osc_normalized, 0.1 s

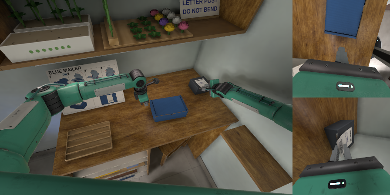R 816 -381 96, 77 10 -63, 60 22 76, 17. L 606 36 133, 4 -20 -98, -97 -26 1, 0. Base. Camera 135 3 743, 65 4 -76, 7 -100 0

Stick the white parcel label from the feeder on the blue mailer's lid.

[-0.002, -0.001, 0.000, 0.000, 0.000, 0.000, 0.70, 0.000, 0.000, 0.000, 0.000, 0.000, 0.000, 1.00, 0.000, 0.000, 0.000]
